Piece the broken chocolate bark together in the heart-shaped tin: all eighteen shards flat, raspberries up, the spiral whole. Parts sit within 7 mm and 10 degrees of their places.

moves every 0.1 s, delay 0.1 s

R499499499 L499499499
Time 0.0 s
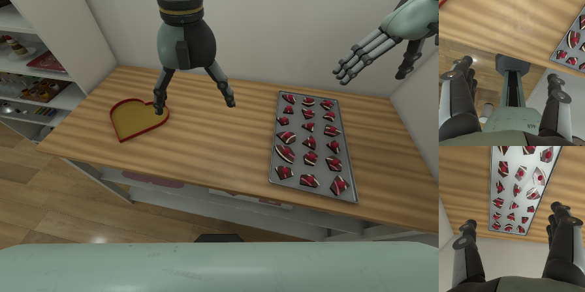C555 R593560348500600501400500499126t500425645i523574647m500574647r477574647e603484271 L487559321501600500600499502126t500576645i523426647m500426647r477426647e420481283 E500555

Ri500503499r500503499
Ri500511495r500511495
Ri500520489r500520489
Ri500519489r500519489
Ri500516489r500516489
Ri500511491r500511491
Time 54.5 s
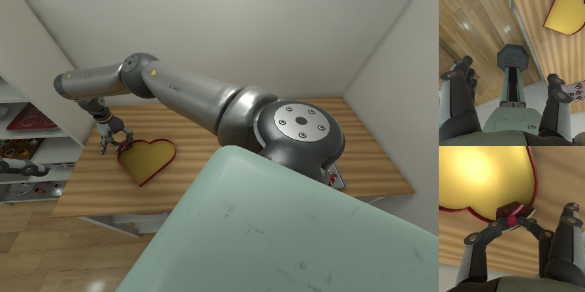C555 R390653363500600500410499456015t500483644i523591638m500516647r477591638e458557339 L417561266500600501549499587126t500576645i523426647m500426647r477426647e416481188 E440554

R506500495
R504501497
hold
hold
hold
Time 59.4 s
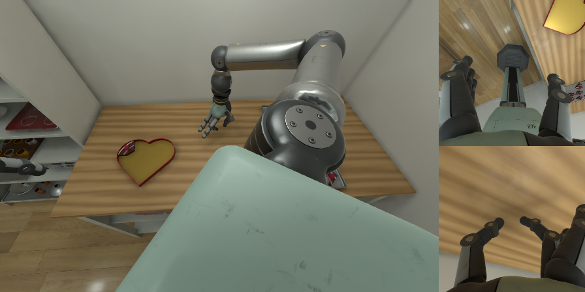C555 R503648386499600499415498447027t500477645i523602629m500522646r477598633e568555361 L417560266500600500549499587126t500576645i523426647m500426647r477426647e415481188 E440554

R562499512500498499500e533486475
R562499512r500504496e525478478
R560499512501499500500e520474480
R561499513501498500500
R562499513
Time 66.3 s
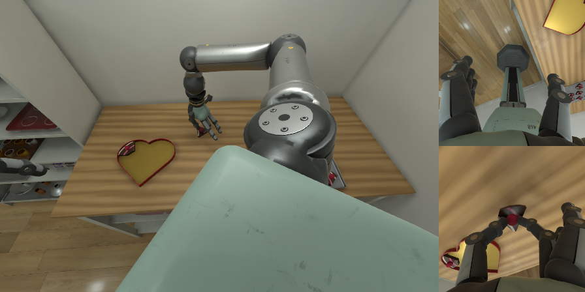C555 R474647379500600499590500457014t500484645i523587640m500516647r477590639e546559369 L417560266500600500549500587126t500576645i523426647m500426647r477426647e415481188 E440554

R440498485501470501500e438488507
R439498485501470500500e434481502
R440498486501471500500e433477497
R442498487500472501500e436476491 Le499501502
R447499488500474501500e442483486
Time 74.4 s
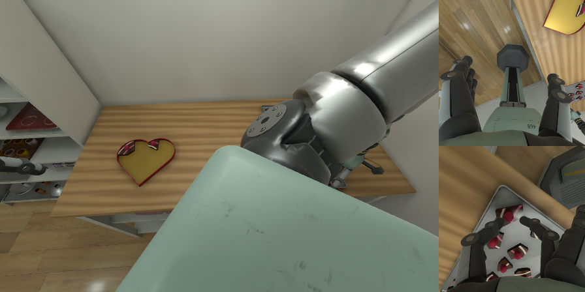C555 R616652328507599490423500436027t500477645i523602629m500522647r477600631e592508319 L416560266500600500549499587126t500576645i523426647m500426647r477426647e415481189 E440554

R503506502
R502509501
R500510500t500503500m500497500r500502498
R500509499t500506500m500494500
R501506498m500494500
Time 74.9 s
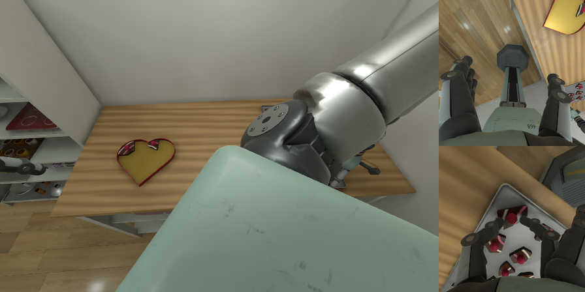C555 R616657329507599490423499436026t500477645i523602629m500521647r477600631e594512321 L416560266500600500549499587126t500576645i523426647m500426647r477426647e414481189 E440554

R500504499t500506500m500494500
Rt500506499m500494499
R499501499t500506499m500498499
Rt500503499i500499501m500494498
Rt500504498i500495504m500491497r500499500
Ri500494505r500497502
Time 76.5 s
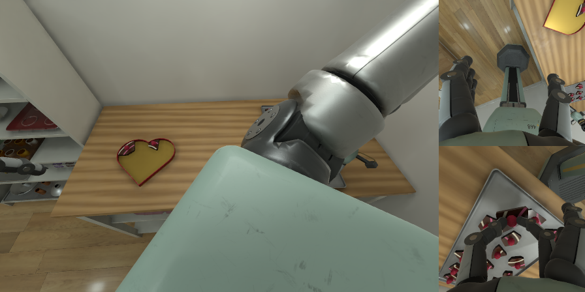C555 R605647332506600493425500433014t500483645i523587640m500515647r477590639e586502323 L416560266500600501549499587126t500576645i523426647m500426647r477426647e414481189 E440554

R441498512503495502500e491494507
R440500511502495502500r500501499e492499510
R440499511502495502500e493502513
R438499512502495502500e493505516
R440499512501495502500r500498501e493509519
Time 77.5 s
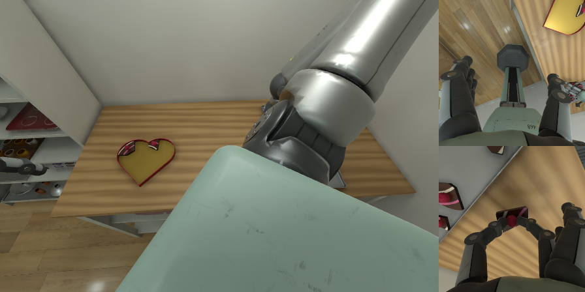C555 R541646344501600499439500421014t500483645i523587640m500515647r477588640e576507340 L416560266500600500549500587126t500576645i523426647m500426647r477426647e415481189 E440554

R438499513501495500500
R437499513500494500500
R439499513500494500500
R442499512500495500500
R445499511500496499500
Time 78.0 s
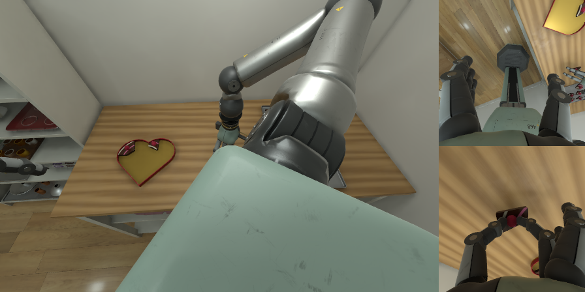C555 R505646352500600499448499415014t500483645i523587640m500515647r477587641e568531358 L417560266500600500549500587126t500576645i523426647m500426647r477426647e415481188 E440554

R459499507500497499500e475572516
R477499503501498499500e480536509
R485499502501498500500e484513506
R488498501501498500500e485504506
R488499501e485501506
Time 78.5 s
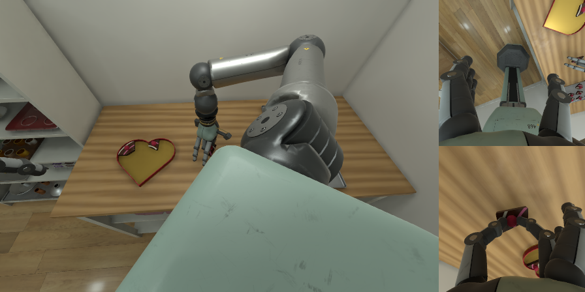C555 R488646355501600498452499412014t500483645i523587640m500515647r477587641e557558366 L417560266500600501549499587126t500576645i523426647m500426647r477426647e415481188 E440554

R488499502500499500500e486501505
R488499503500499500500e485500505
R488499502500499500500e484499505
R488498501500499500500e486501504
R489498501e485500504
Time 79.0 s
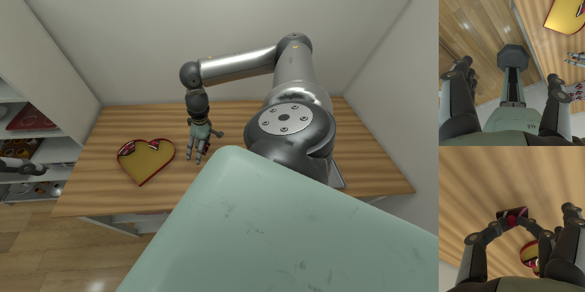C555 R481646356502600498454499411014t500483645i523587640m500515647r477587641e550558368 L417560266500600500549500587126t500576645i523426647m500426647r477426647e415481188 E440554

R476499504500498499500e471500507
R454499509500496499500e448497510
R440499511499495498500e432491509
R438498512499495497500e431483503
R440498512500495498500e431479497 Le500501503
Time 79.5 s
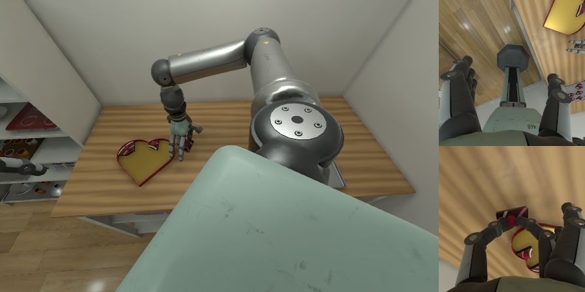C555 R460647360505600497459499409014t500483645i523587640m500515647r477587641e529556372 L417560266500600500549500587126t500576645i523426647m500426647r477426647e415481188 E440554

R446498511500495498500e435477491
R453501510500496498500e439481486
R461505508500497498500e446486483
R472509506500498498500e457495484
R483511503500499499500e473504489
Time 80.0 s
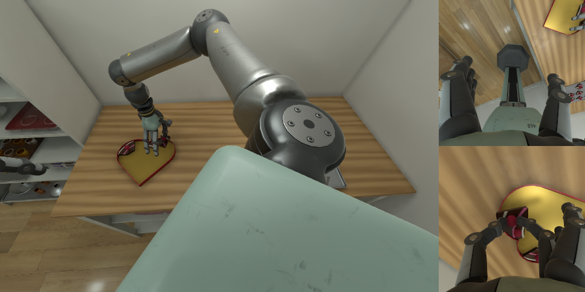C555 R434648366510599496467500406014t500483645i523587640m500515647r477587641e495545367 L417559266500600500549500587126t500576645i523426647m500426647r477426647e416481188 E440554

R493511500500499500500
R499508499
R501503499
R501501499500500500500
hold
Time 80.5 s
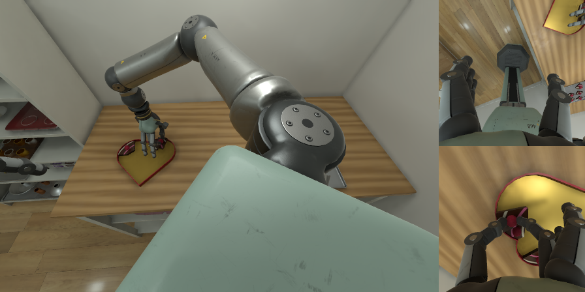C555 R431653367511599496468500405014t500483645i523587640m500515647r477587641e488547364 L417560266500600500549500587126t500576645i523426647m500426647r477426647e415481188 E440554

hold
hold
hold
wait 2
R500500499499500501500
R500502499
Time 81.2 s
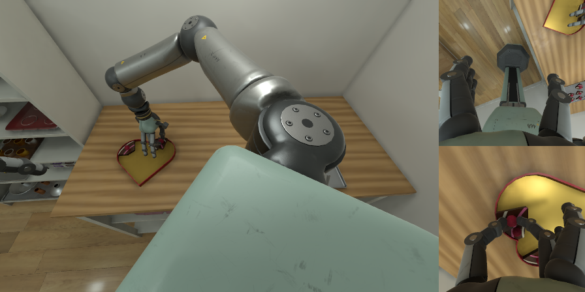C555 R431653367511599496468500405014t500483645i523587640m500515647r477587641e488547364 L417560266500600500549499587126t500576645i523426647m500426647r477426647e416481188 E440554

R501504499
R501504498
R501504498
R500504499
R499504501
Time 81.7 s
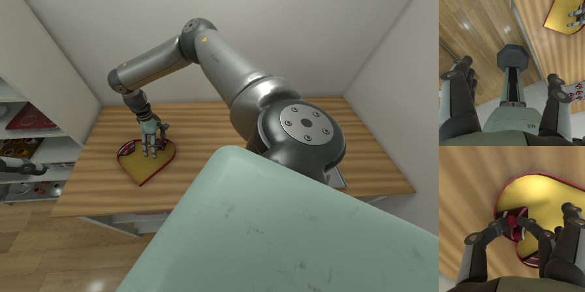C555 R431656367511599495468498405014t500483645i523587640m500515647r477587641e488549364 L417560266500600500549499587126t500576645i523426647m500426647r477426647e416481188 E440554

R499503501
R499503501
R499503501t500503499m500496498
Rt500501500m500499500
R501500499t500499500m500501500
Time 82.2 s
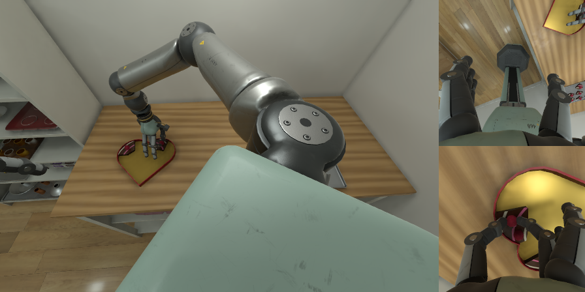C555 R430658368511599495468498405014t500483645i523587640m500515647r477587641e487550363 L417560266500600500549499587126t500576645i523426647m500426647r477426647e416481188 E440554

hold
Rt500499500m500501500
Rt500498500
Rt500497500m500502500
Ri500502499m500503500r500502499
Rt500499500i500508495r500509494
R501495499i500512492m500501500r500512492
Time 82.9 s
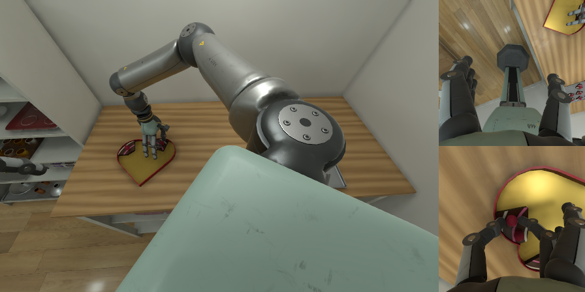C555 R430658368511599495468498405022t500479645i523588639m500519647r477588640e487551363 L417560266500600500549499587126t500576645i523426647m500426647r477426647e416481188 E440554

R501488499i500511492m500500499r500511492
R505481498t500498500i500508494m500501499r500507494
R514475497500499500500t500497500m500503500r500503497
R529476498500498500500m500503500r500504496
R547484498500497501500i500501499r500504496
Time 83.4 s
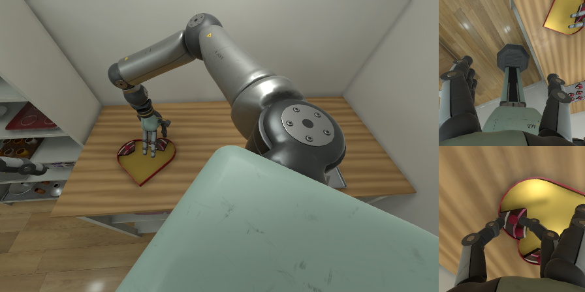C555 R434650368510599495469499405025t500478645i523602630m500521647r477598633e491547365 L417560266500600500549499587126t500576645i523426647m500426647r477426647e416481188 E440554

R559493498500496501500e557493515
R563497498500496501500e560497511
R563499497500496501500e563502507
R564500497500496501500e565508502
R563500497500496501500r500504496e565509496
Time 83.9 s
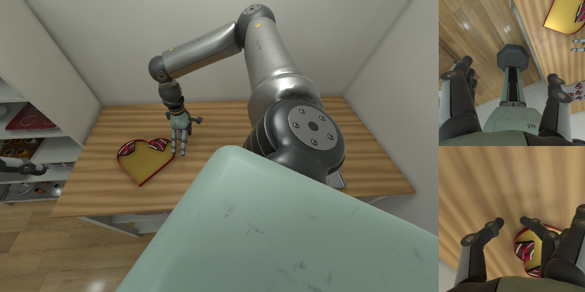C555 R466647368508600497476499403028t500477645i523602629m500522647r477598633e523544372 L417560266500600500549499587126t500576645i523426647m500426647r477426647e415481188 E440554

R563500497500496501500
R562499496500495501500
R562500496500495501500r500506494
R561500497500496501500e563519471
R562500497500496501500r500504496e559508466
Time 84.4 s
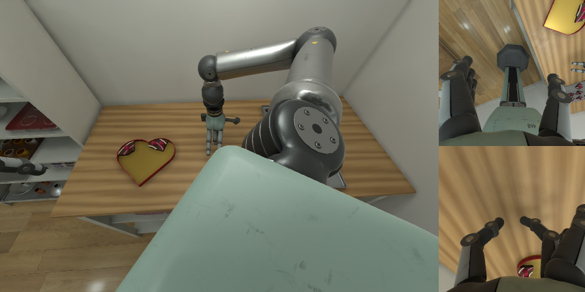C555 R500647367505600498484499401028t500477645i523603629m500522647r477598633e561553365 L417560266500600500549499587126t500576645i523426647m500426647r477426647e415481188 E440554

R563500497500496501500r500504496e555494462
R564500497500497501500e549482459 Le501501503
R561499498500497501500r500504496e540470460
R562499498501496501500e533466459
R562499499501496501500e531472456
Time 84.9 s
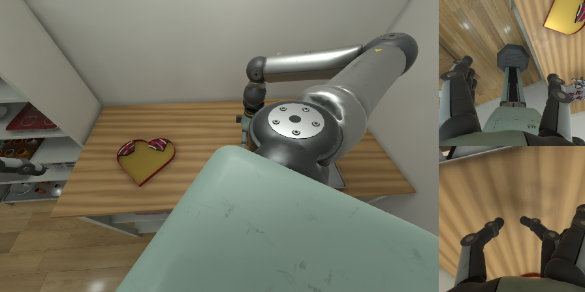C555 R534648367504600498491499400028t500477645i523603629m500522647r477598633e590548343 L416560266500600500549499587126t500576645i523426647m500426647r477426647e414482188 E440554

R563499498500496502500
R562500497500496502500r500504496
R563500498501496502500e517489460
R561500498501496502500e514491463
R558500497500496501500e509492472
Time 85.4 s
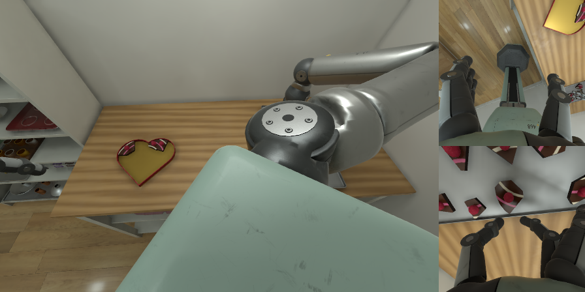C555 R565648368502600499498499400028t500477645i523603629m500522647r477598633e604537319 L416560266500600500549499587126t500576645i523426647m500426647r477426647e414482189 E440554

R551501498500496501500r500504496e506495480
R544503498500497501500
R532506498500498501500
R522508499
R513509499501499500500r500504496
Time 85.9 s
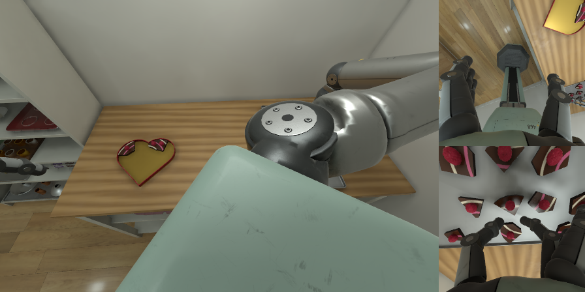C555 R592650367499600499504499400028t500477645i523603629m500522647r477598634e607534309 L416560266500600500549499587126t500576645i523426647m500426647r477426647e414482189 E440554

R506507499
R502504499
hold
Rr500504496
hold
hold
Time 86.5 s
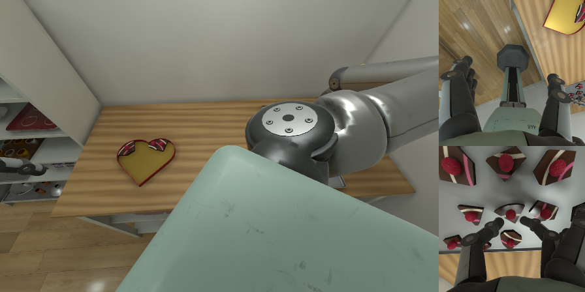C555 R595653368500600500505500400028t500477645i523603629m500522647r477597634e607536309 L416560266500600500549499587126t500576645i523426647m500426647r477426647e414482189 E440554

hold
R501502500r500504497
R502506501
R501508501
R501509500t500503500m500498500r500504496
R500508499t500506500m500495500
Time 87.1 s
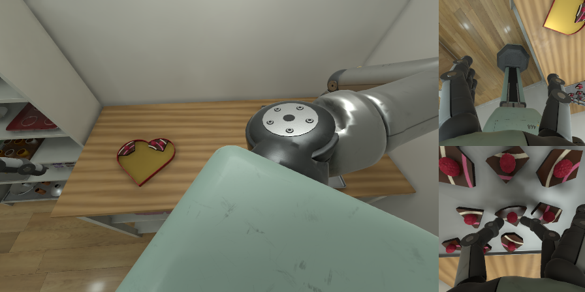C555 R595656368500600500505500400028t500477645i523603629m500522647r477599632e607537311 L416560266500600500549499587126t500576645i523426647m500426647r477426647e414482189 E440554

R500505499m500495500
R500502498t500506500m500495500
Rt500506500m500495500
R500500499t500506500m500495500
Rt500503498i500499501m500496498r500504497e500504501
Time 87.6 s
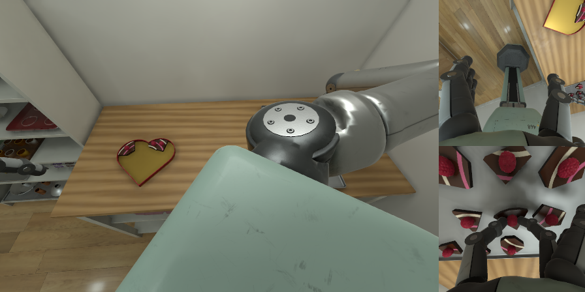C555 R595658368500600500505500400016t500483646i523603629m500517647r477598633e607539312 L416560266500600500549499587126t500576645i523426647m500426647r477426647e414482189 E440554

Rt500504498i500494505m500492497r500501499
Rr500498502
Rt500505498i500494505m500491497r500496504
R500498499i500494505r500494505
R500496499i500494505r500496503
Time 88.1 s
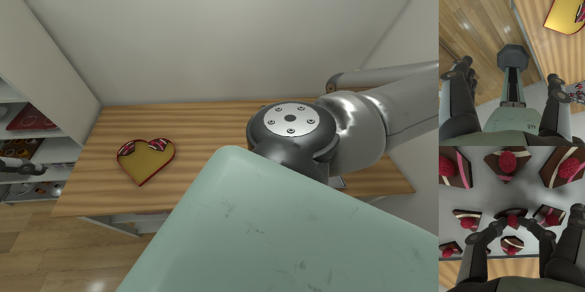C555 R595658368500600500505500400014t500484645i523596634m500516647r477597634e607539311 L416560266500600500549499587126t500576645i523426647m500426647r477426647e414482189 E440554

R501490499
R499484499i500499500
R489477498500499500500
R478473498500498500500e499489496
R460479498500497500500e498495503
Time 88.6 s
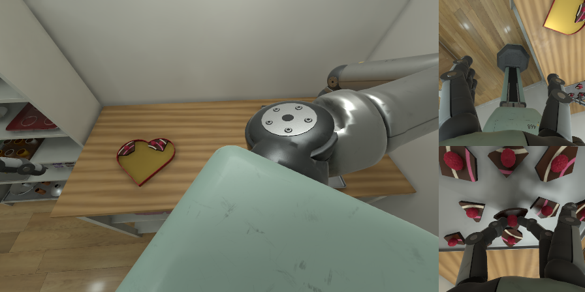C555 R592650368500600500506500400014t500484645i523589640m500516647r477591639e606535310 L416560266500600500549500587126t500576645i523426647m500426647r477426647e414482189 E440554

R445488498500496500500e495501515
R437495498499495500500e493505525
R437499498499495500500e491508530
R436500498500495500500e487510535
R436499498500495500500e484512539
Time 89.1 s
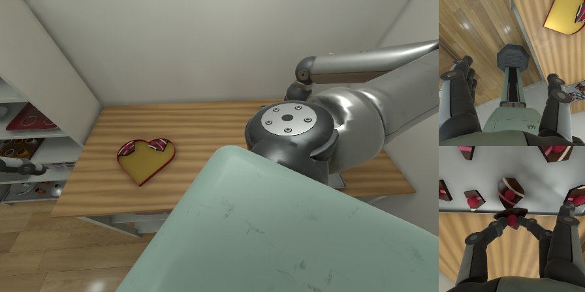C555 R561646367500600499514499401014t500484645i523588640m500516647r477591639e604535318 L416560266500600500549500587126t500576645i523426647m500426647r477426647e414481189 E440554

R436498498500496500500e478514544
R437498498500496500500e472514546
R435499498500495500500e466516548
R436499498500495500500e461518547
R436498498500495500500e456517545
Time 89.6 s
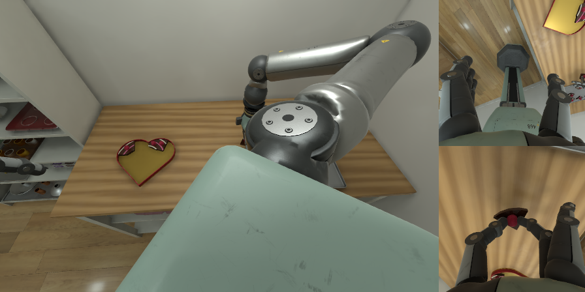C555 R525646366500600499523499403014t500484645i523588640m500516647r477591639e590543342 L416560266500600500549500587126t500576645i523426647m500426647r477426647e415482189 E440554

R437498498501495500500e450518542
R437499497501495500500
R436499498500495500500
R437499498500496500500
R436498498501496500500
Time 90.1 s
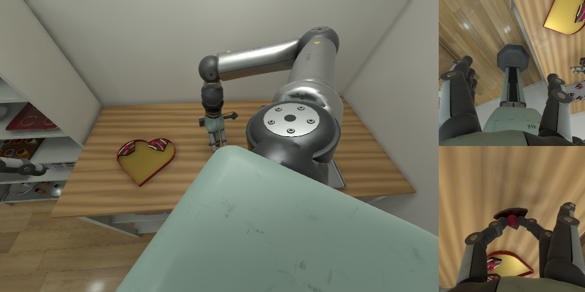C555 R490646365500600499532499405014t500484645i523588640m500516647r477591639e562553364 L417560266500600500549500587126t500576645i523426647m500426647r477426647e415482188 E440554

R435499497501495500500e434509518
R437499497500495500500e435499512
R439498498500495501500e435487507 Le502499501
R442500498501496501500e437480502 Le502500501
R452502499501497501500e446482497 Le501501501
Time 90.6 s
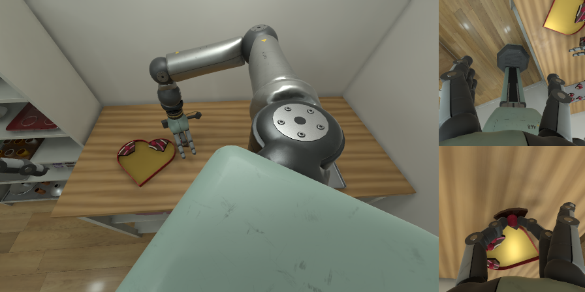C555 R455646363500600499540499408014t500484645i523588640m500516647r477591639e527554372 L417560266500600500549500587126t500576645i523426647m500426647r477426647e415481188 E440554

R461506499500497501500e455486494
R475511499
R487512499501499500500
R495510499
R499506499
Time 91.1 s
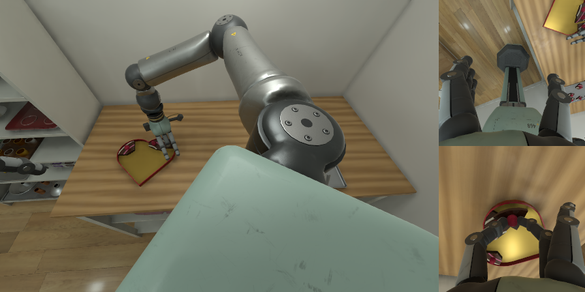C555 R439651363500600499543499410014t500484645i523588640m500516647r477591639e507549370 L417559266500600500549499587126t500576645i523426647m500426647r477426647e416481188 E440554

hold
R500500498
hold
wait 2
R501499499
R501501500
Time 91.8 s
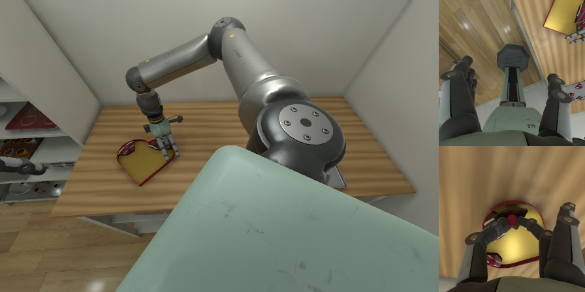C555 R439653363500600499543499410014t500484645i523588640m500516647r477591639e506550370 L417559266500600500549499587126t500576645i523426647m500426647r477426647e416481188 E440554

R501503500499499500500
R501504500
R501505499
R500504499
R500504499
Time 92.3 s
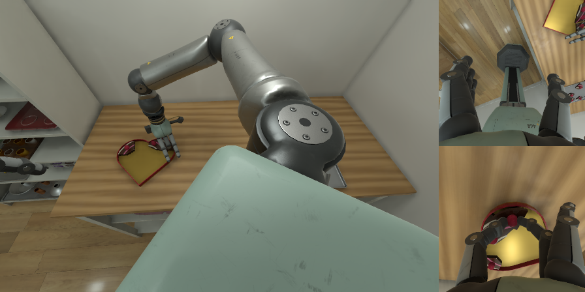C555 R439655364500600498544498410014t500484645i523588640m500516647r477591639e506551370 L417559266500600500549500587126t500576645i523426647m500426647r477426647e416481188 E440554

R500504500
R501503501
R501503502
R501503501t500503499i500503498m500495498r500501499
Rt500501500i500501500m500499500r500501500
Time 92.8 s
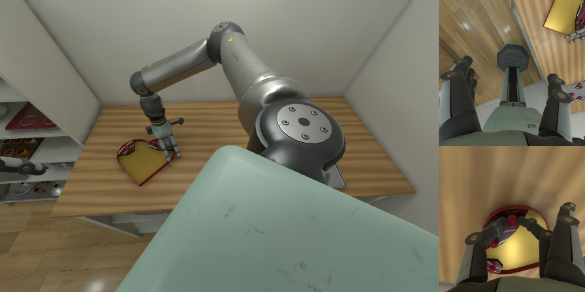C555 R439658365500600498544499410014t500484645i523588640m500516647r477591639e505552370 L417559266500600500549499587126t500576645i523426647m500426647r477426647e416481188 E440554

R500500499t500499500m500501500
Rr500501499
Rt500499500i500499500m500501500
Rt500498500i500498501r500498501
Rt500497500i500498502m500502500r500498502
hold
Ri500505497m500501500r500505497
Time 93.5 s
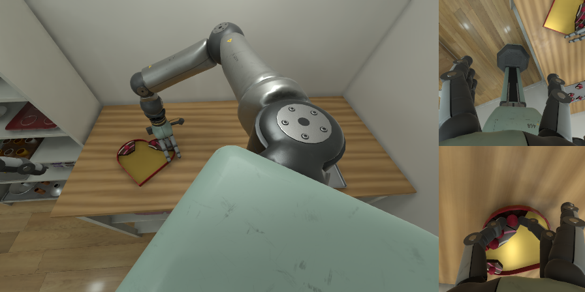C555 R439658365500600498544499410020t500481645i523587641m500519647r477590640e505553370 L417559266500600500549499587126t500576645i523426647m500426647r477426647e416481188 E440554

R501495498i500511492r500509493
R501488498i500509494r500508494
R504481499500501501500t500497500m500502500r500507494
R513475499500503500500i500504496r500506495
R528475499500506500500t500497500i500506495
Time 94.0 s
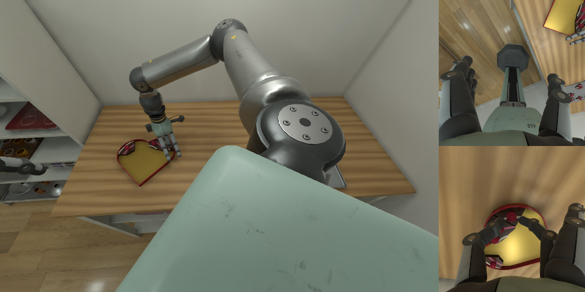C555 R441653365499600498543499410024t500479645i523596635m500520647r477598633e507551370 L417559266500600500549499587126t500576645i523426647m500426647r477426647e416481188 E440554

R544484499500509500500i500507494
R556492499500512500500r500502498e553499502
R561497500500513499500e558501500
R562499499500513499500r500501499e558504494
R561500498500513499500i500502498r500503497
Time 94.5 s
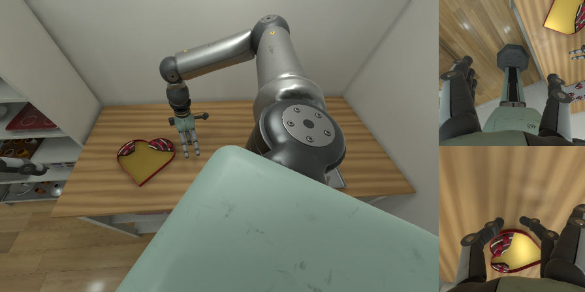C555 R467647366499600499524499403027t500477645i523601631m500521647r477600631e533549372 L417560266500600500549500587126t500576645i523426647m500426647r477426647e415481188 E440554

R562499499500513500500r500503497
R560499499500512500500
R561500499500513499500r500503497
R561500499500513499500
R561500498500513500500e553500464
